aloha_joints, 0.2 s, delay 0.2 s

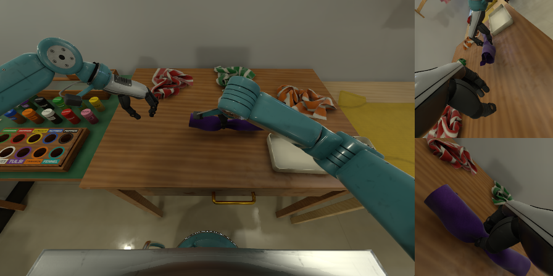R joints 64 18 -62 112 23 -105 68, 510 -53 891, 0 0 -100, 100 -5 0, 0, tips 13 35 124, 21 48 125, 5 51 126. L joints 79 55 -64 102 97 -67 -29, 510 204 934, 0 0 -100, -35 94 0, 26, tips 15 -26 125, 21 -68 125, 4 -67 125. Torso joints 248. Base. Head 0 55. Camera 165 0 1292, 57 0 -82, 0 -100 0
[1.370, 0.965, -1.122, 1.779, 1.687, -1.166, -0.500, 0.27, 0.015, -0.026, 0.125, 0.021, -0.068, 0.125, 0.004, -0.067, 0.125, 1.116, 0.319, -1.076, 1.955, 0.405, -1.829, 1.193, 0.00, 0.013, 0.035, 0.124, 0.021, 0.048, 0.125, 0.005, 0.051, 0.126, 0.248, 0.000, 0.000, 0.000, 0.001, 0.959]

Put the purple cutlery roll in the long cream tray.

[1.370, 0.965, -1.122, 1.779, 1.687, -1.166, -0.499, 0.27, 0.015, -0.026, 0.125, 0.021, -0.068, 0.125, 0.005, -0.068, 0.125, 1.098, 0.485, -0.987, 2.092, 0.531, -1.850, 1.157, 0.00, 0.018, 0.061, 0.114, 0.019, 0.031, 0.117, 0.005, 0.042, 0.121, 0.249, 0.000, 0.000, 0.000, 0.002, 0.959]
